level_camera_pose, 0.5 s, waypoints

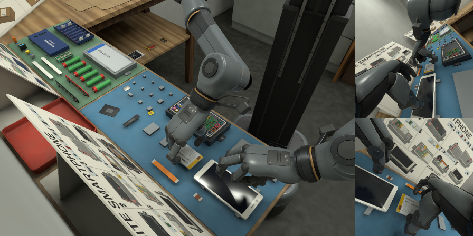R 19 577 408, 1 100 -1, -80 0 -60, 34, tips 17 11 111, 27 81 112, 6 43 75, -13 40 67. L 134 530 312, -33 94 8, 91 34 -23, 60, tips 17 -8 124, 27 -84 125, 6 -85 124, -13 -41 67. Camera 604, 0 74 67, 100 1 0
R505644352501600499420500440034t500500500i500500500m500500500r500500500 L533633328467594508591534477060t500500500i500500500m500500500r500500500

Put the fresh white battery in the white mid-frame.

R505649352501600500420500440034t500500499r500500499 Lt500501500
